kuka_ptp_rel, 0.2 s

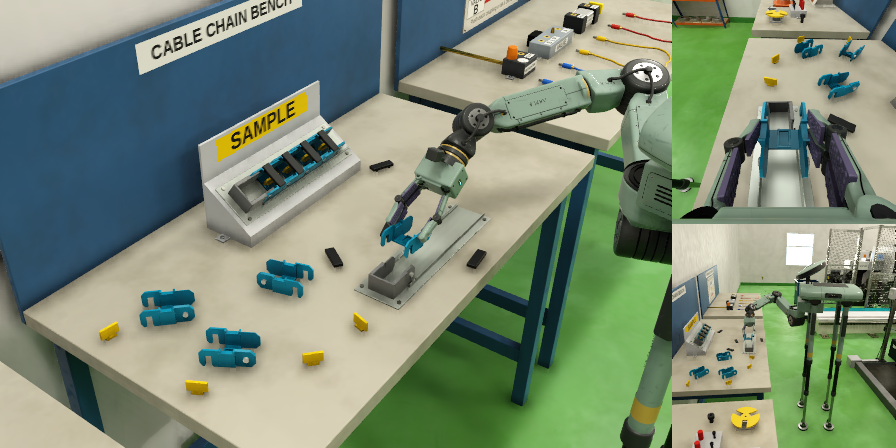R joints 61 109 -86 126 -30 40 -56, 583 231 102, -9 82 -57, 99 13 3, 57. Torso joints 602. Base. Camera -205 1179 930, 60 -57 -56, -69 -72 0

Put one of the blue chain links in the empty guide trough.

PTP_REL {A1 -1.87, A2 0.12, A3 -1.73, A4 -0.48, A5 -0.67, A6 1.25, A7 -0.05}
GRIP(45.5)
